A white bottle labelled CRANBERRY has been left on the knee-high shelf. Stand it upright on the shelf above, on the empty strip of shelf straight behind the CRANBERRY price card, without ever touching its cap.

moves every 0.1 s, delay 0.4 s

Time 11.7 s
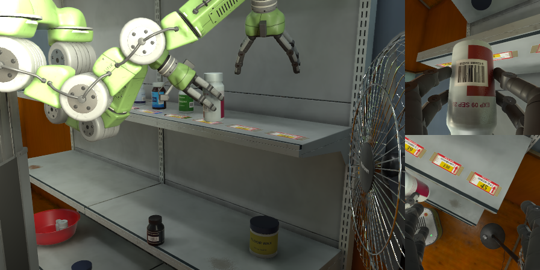C512 R540509491515589544596497473126t518426647i518574647m482574647r482426647e466495459 L506535522576562522472500596052t518533647i518466647m482465646r482534647e418556536

L507501509
L517502518
L526503527
L532503532
L534504535500500500500
R498500500 L535504536
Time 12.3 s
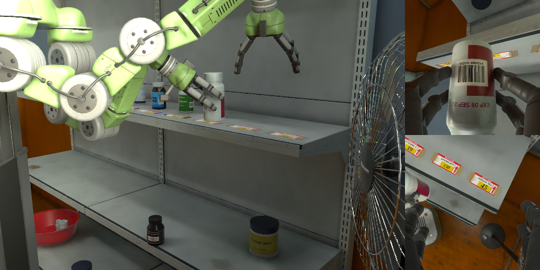C512 R540509491515589544596497473126t518426647i518574647m482574647r482426647e466495459 L507535523576561522472500596052t518533647i518466647m482465646r482534647e418556536

L534503535500500500500
L534503535
L534504535500500500500
L534505535
L532505532
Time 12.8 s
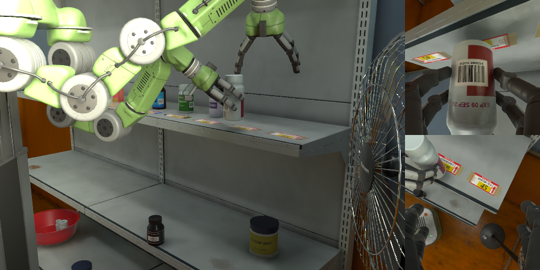C512 R540509491515589544596497472126t518426647i518574647m482574647r482426647e466495459 L522538538575562522472500596051t518533647i518466647m482465646r482534647e428557541

L528506529
L522507524
L517508518501500500500
L510509510
L503509504
